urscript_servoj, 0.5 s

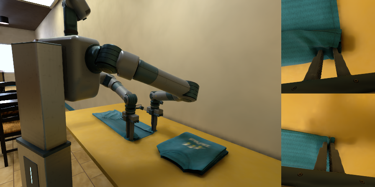R joints 61 47 -88 105 -114 77 80, 535 -267 817, 0 0 -100, -34 -94 0, 7. L joints 70 -13 -112 99 -112 77 98, 326 -187 817, 0 1 -100, -35 -94 0, 28. Torso joints 800. Base. Camera -466 -711 1293, 85 49 -18, 50 -87 3
servoj([1.0723, 0.8263, -1.5364, 1.8401, -1.9929, 1.3504, 1.4048]) # right
rq_move(241) # right
servoj([1.2249, -0.2275, -1.9548, 1.7307, -1.9609, 1.3473, 1.7131]) # left
rq_move(199) # left
set_torso([0.800])
set_base([0.000, 0.000, 0.0000])

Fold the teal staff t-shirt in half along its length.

servoj([1.0672, 0.8251, -1.5378, 1.8341, -1.9953, 1.3424, 1.4019]) # right
rq_move(245) # right
servoj([1.2190, -0.2551, -1.9555, 1.7014, -1.9547, 1.3469, 1.7113]) # left
rq_move(167) # left
set_base([0.000, 0.000, -0.0002])
